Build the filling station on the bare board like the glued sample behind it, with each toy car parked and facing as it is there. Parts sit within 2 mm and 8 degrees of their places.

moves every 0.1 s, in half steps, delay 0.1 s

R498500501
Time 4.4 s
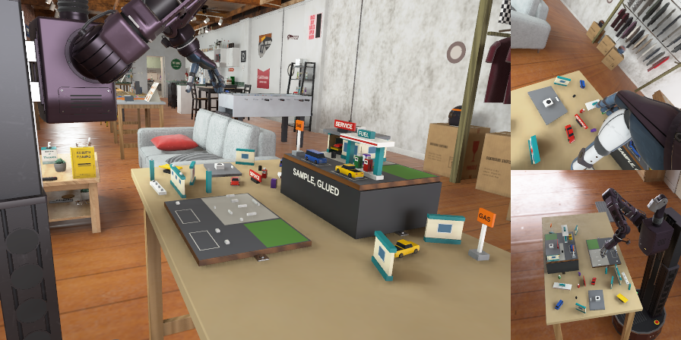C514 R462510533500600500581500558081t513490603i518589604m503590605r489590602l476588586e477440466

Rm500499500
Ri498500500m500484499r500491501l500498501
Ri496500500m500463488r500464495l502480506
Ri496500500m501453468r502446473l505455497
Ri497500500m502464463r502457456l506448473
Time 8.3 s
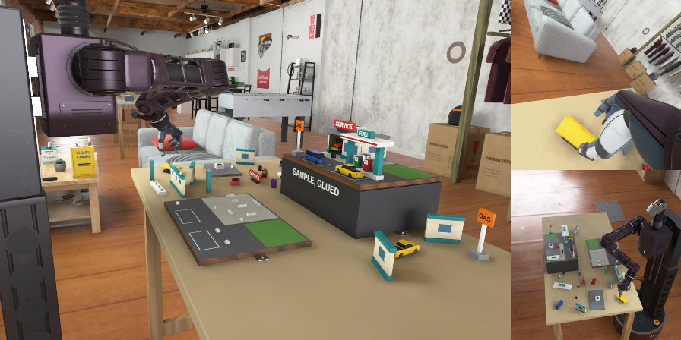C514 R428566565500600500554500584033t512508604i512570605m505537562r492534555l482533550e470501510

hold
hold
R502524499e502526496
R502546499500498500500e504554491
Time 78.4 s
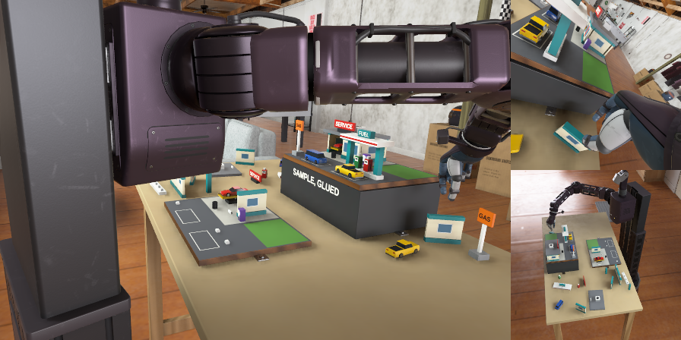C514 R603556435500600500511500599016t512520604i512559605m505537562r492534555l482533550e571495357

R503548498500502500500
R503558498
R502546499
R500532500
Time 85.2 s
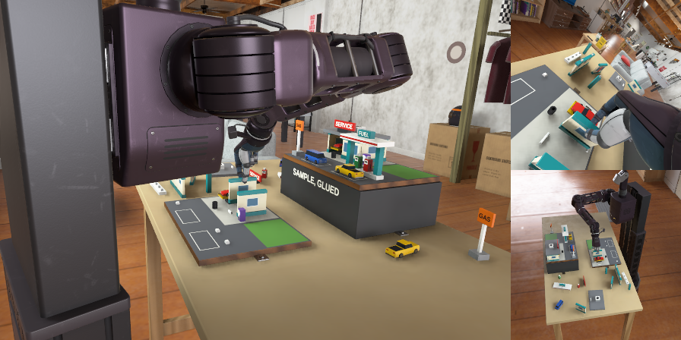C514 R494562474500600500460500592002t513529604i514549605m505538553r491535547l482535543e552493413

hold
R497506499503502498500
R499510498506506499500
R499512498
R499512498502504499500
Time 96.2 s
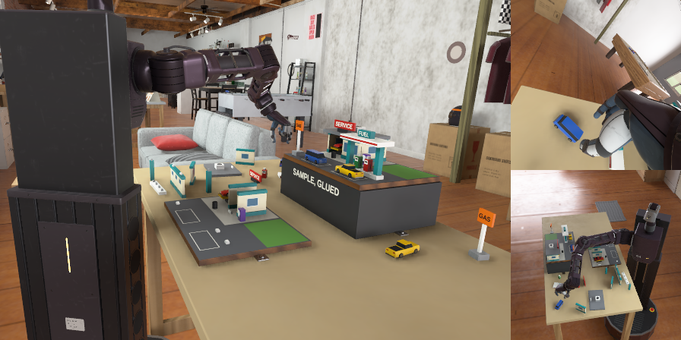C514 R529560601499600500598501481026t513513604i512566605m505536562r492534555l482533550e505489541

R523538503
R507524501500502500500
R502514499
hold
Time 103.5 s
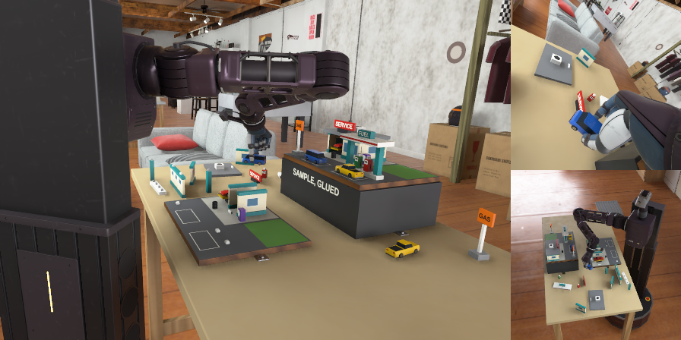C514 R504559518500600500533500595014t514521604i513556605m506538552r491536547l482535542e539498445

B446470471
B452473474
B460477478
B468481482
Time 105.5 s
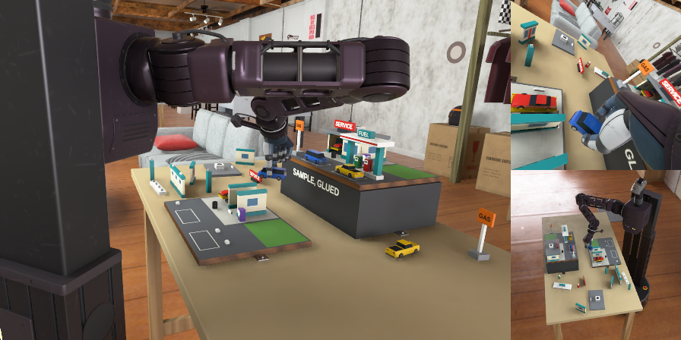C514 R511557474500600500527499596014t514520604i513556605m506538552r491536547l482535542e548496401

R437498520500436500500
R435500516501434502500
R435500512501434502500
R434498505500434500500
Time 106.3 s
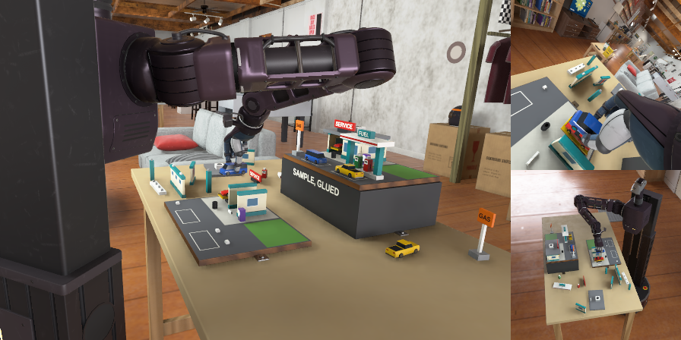C514 R487556478500600501445500583014t514520604i513556605m506538552r491536547l482535542e546491416

R447498463500434500500e493494527
R449500460500434500500e497502523
R453502453498434501500e497506523
R455504450498434501500
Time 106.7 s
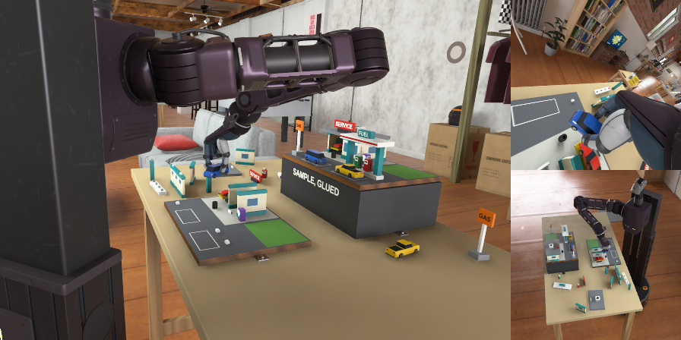C514 R476556472500600501415499552014t514520604i513556605m506538552r491536547l482535542e545491421

R458508450500434500500
R459516452500434500500
R463526455500434500500
R466536460500436500500
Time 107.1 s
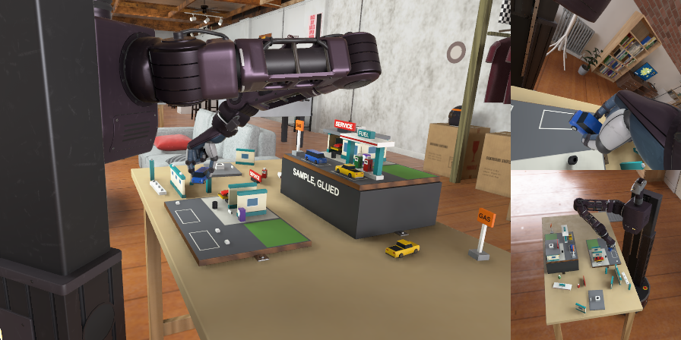C514 R468558462499600500401499511014t514520604i513556605m506538552r491536547l482535542e544492428

R473546469500438500500e475528561
R477554476500442500500e473528561
R486550487500460500500
R492542493500478500500
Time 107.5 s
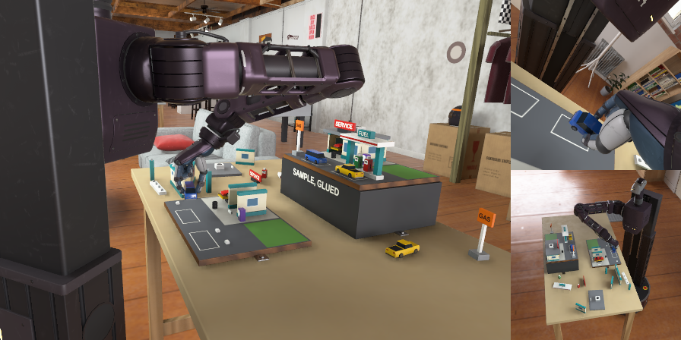C514 R463566456499600500405499470014t514520604i513556605m506538552r491536547l482535542e539497439

R498528497500492500500
R499518498
R497508499500498500500
R497506499
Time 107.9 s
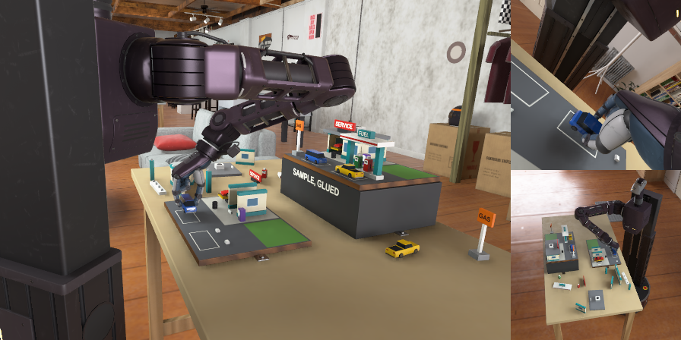C514 R462572455499600499408499461014t514520604i513556605m506538552r491536547l482535542e538501443

R497504499
hold
hold
R497500499
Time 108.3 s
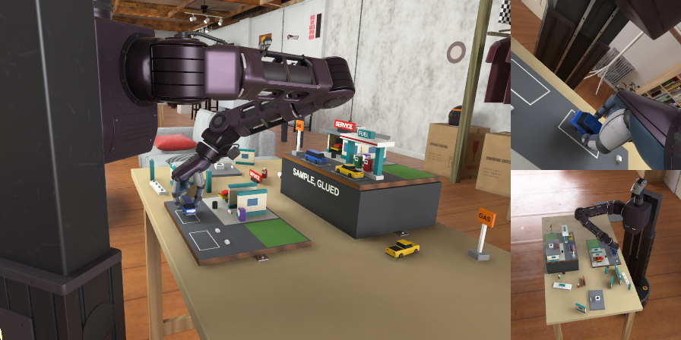C514 R462574455499600499408499460014t514520604i513556605m506538552r491536547l482535542e537502443

hold
hold
R498500501
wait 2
Rt500519495
hold
R497502499501498497500
R496506500502496496500
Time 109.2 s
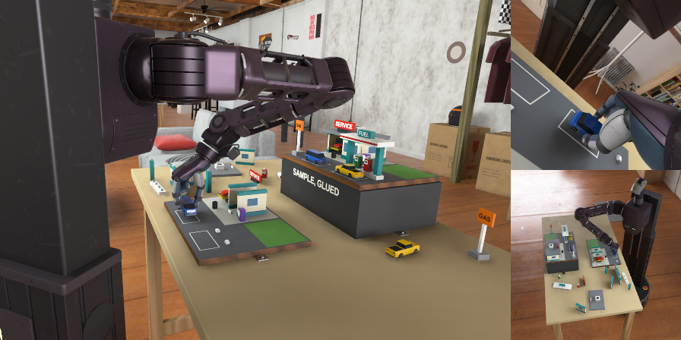C514 R462574455499600499408499460014t513520604i513556605m506538552r491536547l482535542e537502443

R496510500503496494500
R497512502
R497510499
R499508498
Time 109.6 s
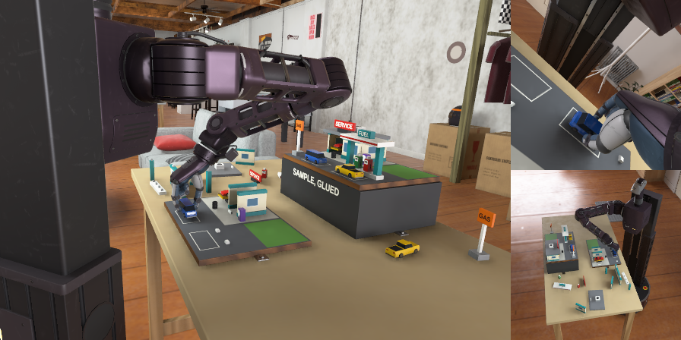C514 R462575455502600501409502458014t513520604i513556605m506538552r491536547l482535542e536502445

R499506498
hold
R497502499
hold
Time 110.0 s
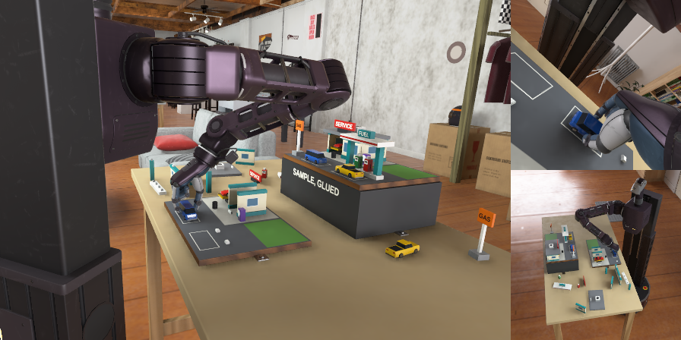C514 R462577455502600501409502458014t513520604i513556605m506538552r491536547l482535542e536503445

Rt503519494
hold
hold
Rt502513497i501487497
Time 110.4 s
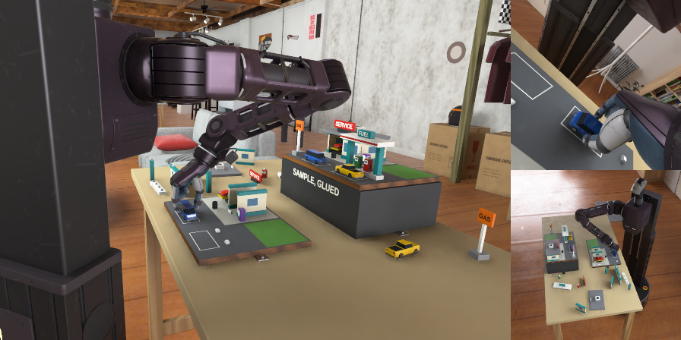C514 R462577455502600501409502458014t513520604i513556605m506538552r491536547l482535542e536503445

Rt500504499i500496499
Rt499499500i500501500
Rt500497500i501503500
Rt500495500i501505500
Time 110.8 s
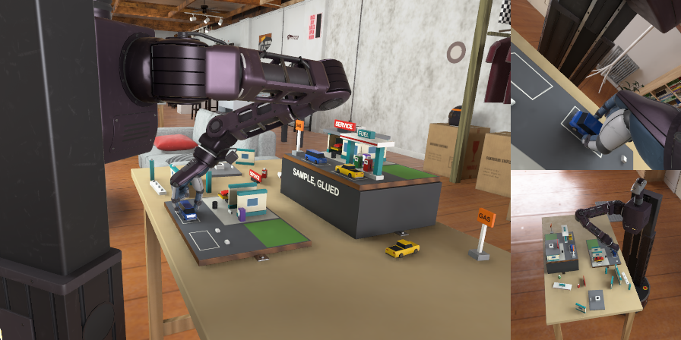C514 R462577455502600501409502458016t513519604i513557606m506538552r491536547l482535542e536503445

Rt500494500i500507500m500499504r500498502l500499501
Rt500497500i499505500m500498506r500498505l500498504
Ri499502500m500499506l500499503
R498496501t500501500m500500505l501499505
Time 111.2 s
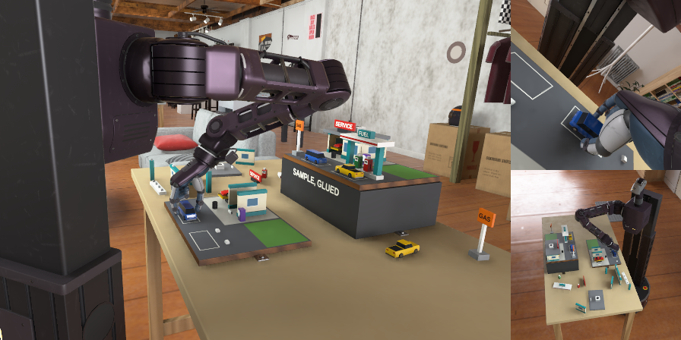C514 R462577455502600501409502458024t513514604i513564606m506536556r491534549l481534544e536503445

R498482501m500501504r501500502
R497466499l501500503
R497454499r500500502
R496448505l500500501
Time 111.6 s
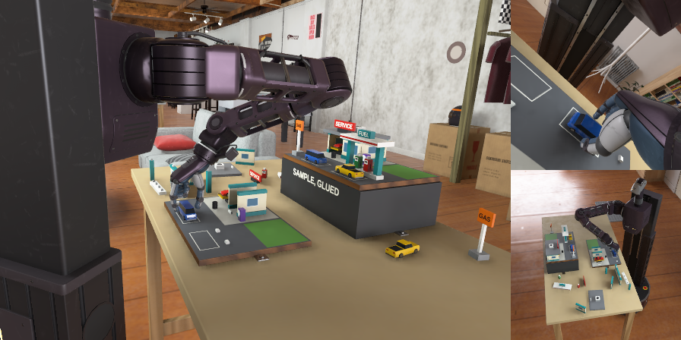C514 R462574455502600501409502458023t513515604i513564606m506537561r492534553l482533549e536501445

R495438519500502500500r500500502l500500501e501462497
R493432541500504500500e494456506
R489436573500510500500e484462521
R484448601500514500500r500500501e472474536
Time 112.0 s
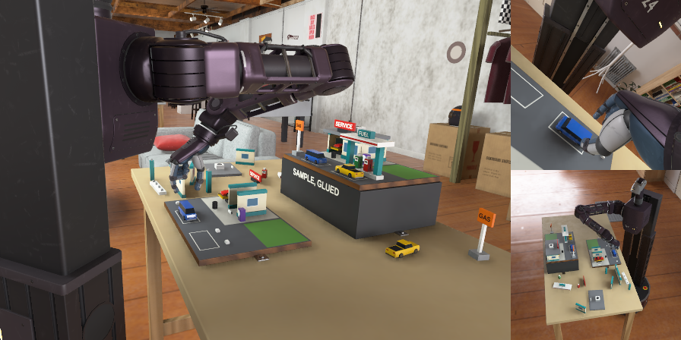C514 R462562459502600501409502459023t513515604i513564606m506537562r492534555l482533550e536494445

R481464619500516500500m500500501e467488547
R480478626500518500500e459500553
R480490631501520502500e454510556
R481496633501520502500e449512557
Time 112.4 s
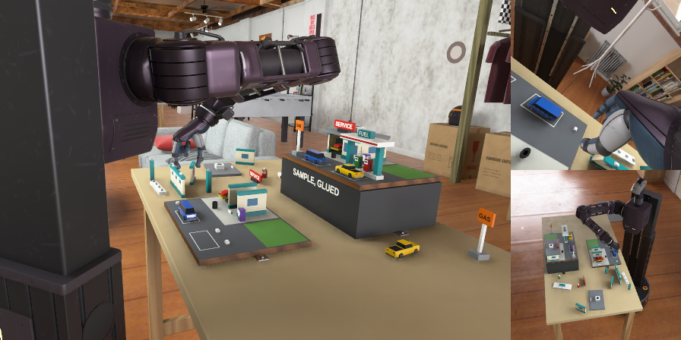C514 R459554480502600500405502468023t513515604i513564606m506537562r492534555l482533550e530491453

R481500633501520502500e443516558
R481502633501520502500e433520561
R480500634503520501500
R481502628502518499500
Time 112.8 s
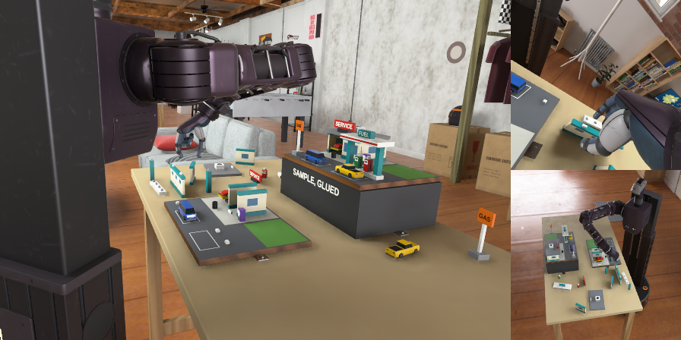C514 R456554505500600500402500481023t513515604i513564606m506537563r492534556l482533550e519494464

R482504618502516499500
R484508601502514499500
R488510576502510499500
R492510551
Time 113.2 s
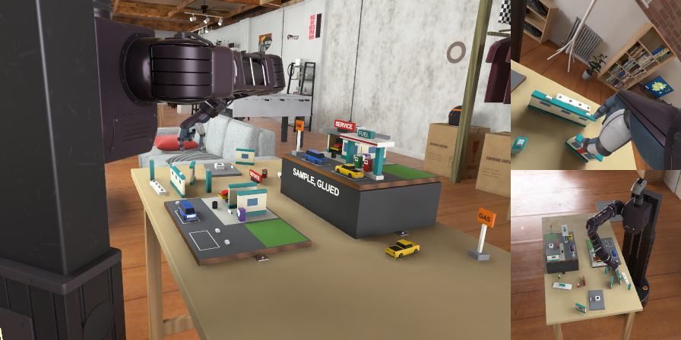C514 R453554528500600499400500492023t513515604i513564606m506537563r492534556l482533550e503500475

R495508528
R497504515
hold
hold
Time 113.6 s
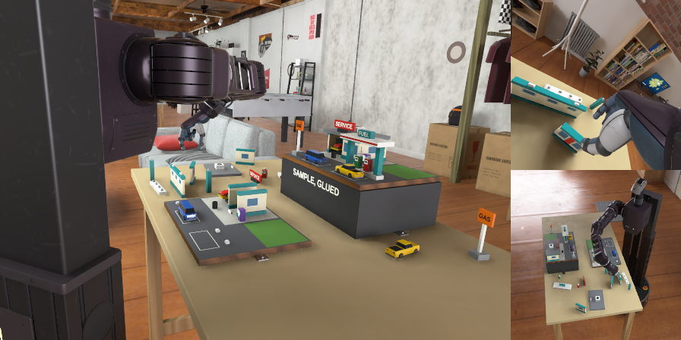C514 R452556536500600500400500494023t513515604i513564606m506537563r492534556l482533550e494502478

hold
R502528499502502499500e500510500
R503552501e495526499
R502560499e491534500
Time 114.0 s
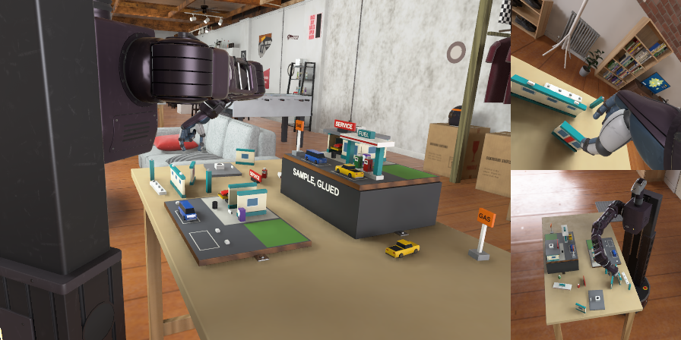C514 R452557536500600500400500494023t513515604i513564606m506537563r492534556l482533550e494503478

R500548500e488528500
R499534498500502500500
R499522498
R499512498
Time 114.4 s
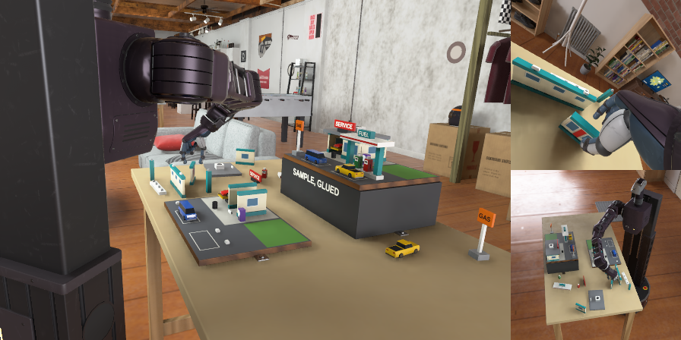C514 R453567536500600500400500495023t513515604i513564606m506537563r492534556l482533550e492509478

hold
hold
hold
hold
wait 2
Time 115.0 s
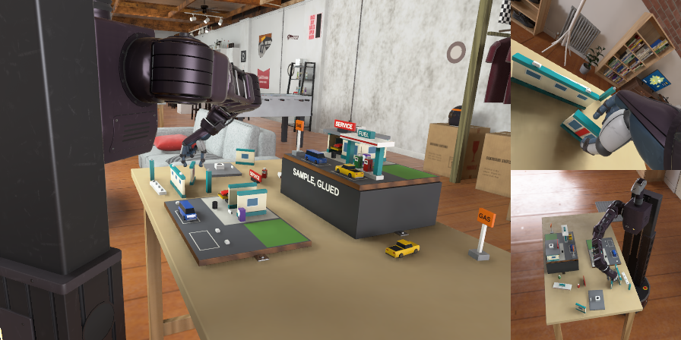C514 R453569536500600500400500496023t513515604i513564606m506537563r492534556l482533550e492510478

hold
R498498497
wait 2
R497500499
Rt500505500i500494500
hold
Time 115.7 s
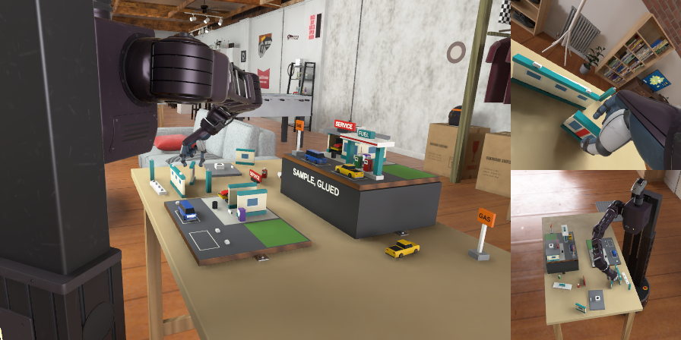C514 R453569536500600500400500496023t513515604i513564606m506537563r492534556l482533550e492509478

Rt500505500i500494500
Rt500504500i500494500
Rt500504500i500494500
Rt500504500i500494500
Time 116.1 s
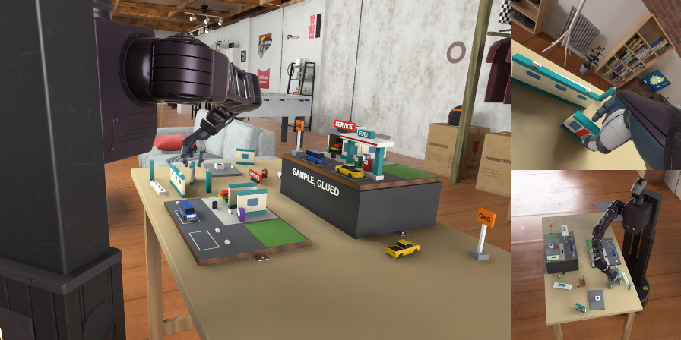C514 R453569536500600500400500496014t513520604i513557606m506537563r492534556l482533550e492510478

Rt500504500i501493500
Rt500504500i501494500
Rt500504500i501493500
Rt500505500i501493499
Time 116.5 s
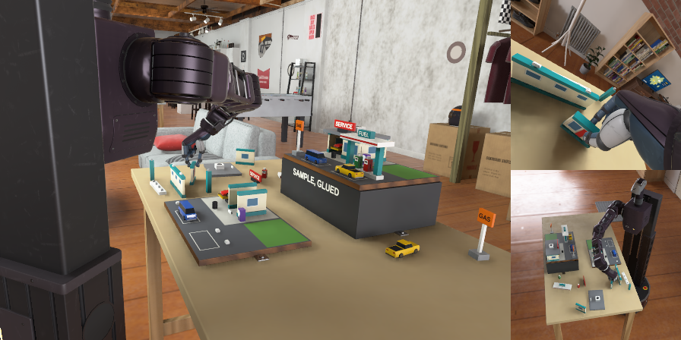C514 R453569536500600500400500496006t513525605i514549606m506537563r492534556l482533550e492510478

Rt500502499i500496498
Rt500507498i501493497m500500498r500500499l500500499
Rt501512496i502489495m500500497r500500497l500500498
Rt501513496i502488495l501500498
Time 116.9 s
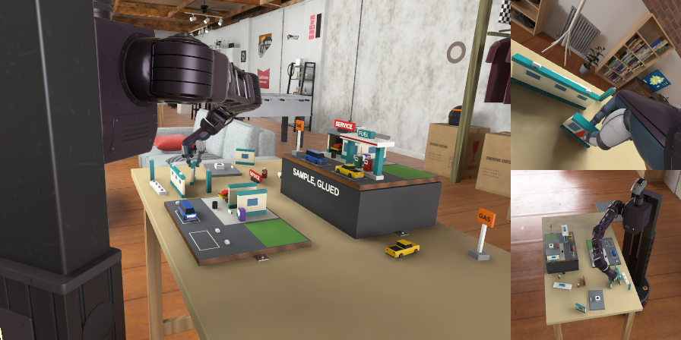C514 R453569536500600500400500496004t513525605i514546606m506537562r492534555l482533550e492510478

R499496498t501513496m500500497l501500498
R499480498m500500497r500500498l501500498
R499460498r500500498
R500438496500498500500m500500497r500500498l500500498
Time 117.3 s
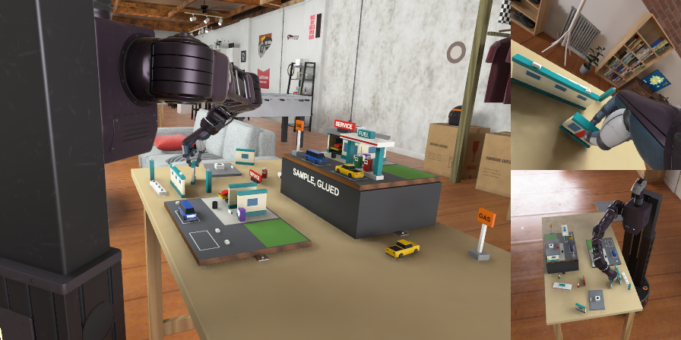C514 R453568536500600500400500496002t512526604i514546605m506537558r492534552l483533547e492509478

R501422490
R506404478500494500500t502512496m500500498r500500498l500500498e538438490
R514394464500490500500m500500498r500500498e548426479
R524394440500488500500
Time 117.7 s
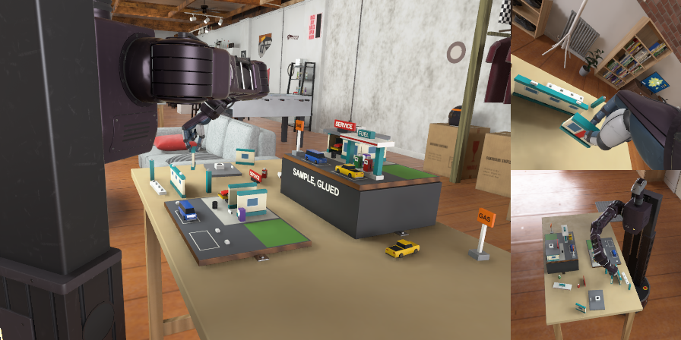C514 R453554535500600500400500494002t512526604i514546605m506537556r492533550l482533545e497501477

R532408419500486500500
R544428399500484500500m500501498r500501499l500501499
R550452386498484501500
R553474380498484501500e592476422
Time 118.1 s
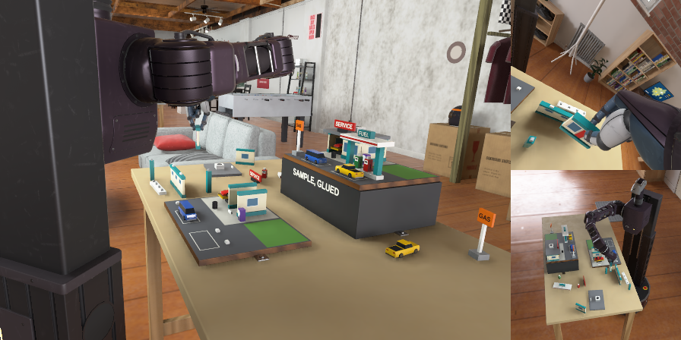C514 R459536521501600502401501485003t513527604i514546605m506537554r492534549l482533544e512488469

R552488378498484501500e586484416
R553498375497484499500r499501499l500501499e580492411
R553500375497484499500e574502407
R553504375497484499500e566506402
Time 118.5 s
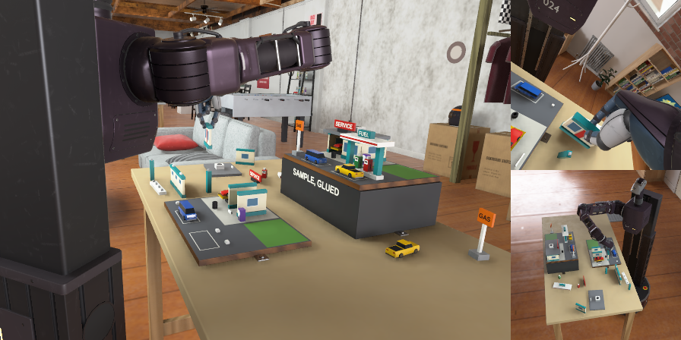C514 R470533498500600502403501475003t513527604i514546605m506538553r492534548l482534543e529484453

R554510377498484501500e558510400
R552522378498484501500
R548538387498486501500
R537568412497488499500
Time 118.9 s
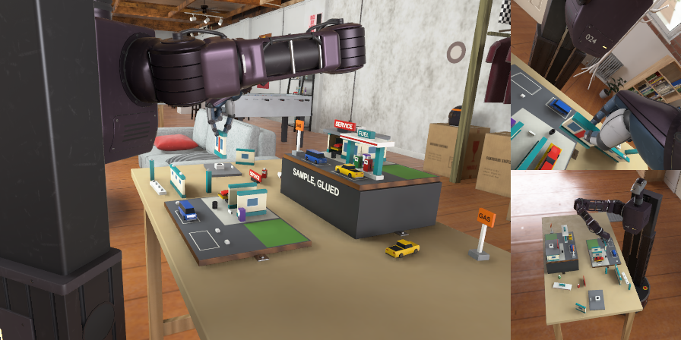C514 R480534474500600502406500465003t513527604i514546605m506538553r491535547l482535543e541486433

R523596443
R510606473
R502594492e501538502
R500568500e499524507
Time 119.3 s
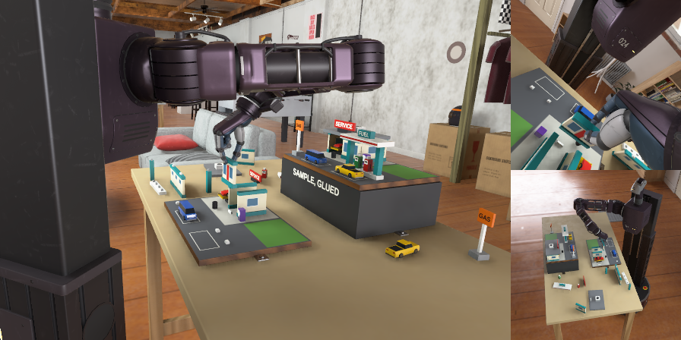C514 R486550461500600500408500460003t513527604i514546605m506538553r491535547l482535543e545495423

R498542501e499510505
R497522499e500510504
R497512499e500506500
R498506501
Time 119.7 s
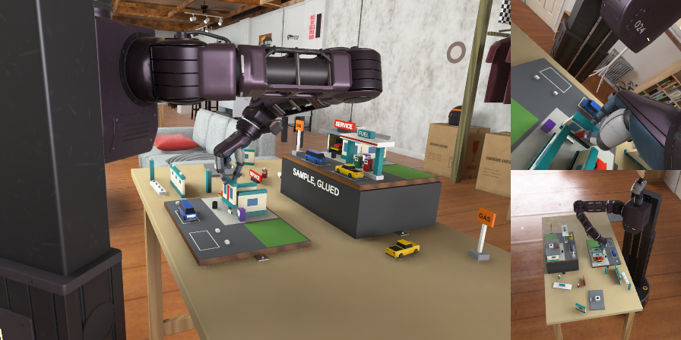C514 R486561461500600500408500460003t513527604i514546605m506538553r491535547l482535543e545498424

R498504501502500499500
R498504501
R497502499
hold
